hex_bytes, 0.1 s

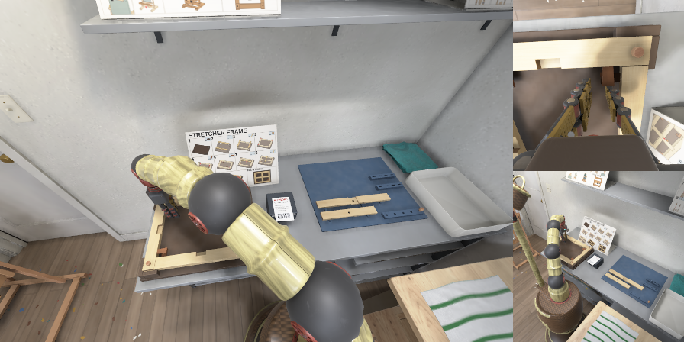R -352 745 432, 2 100 0, -14 0 99, 26. Base. Camera 1612, 0 75 66, 100 0 0

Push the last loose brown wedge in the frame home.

800800800800800800CDE800800800
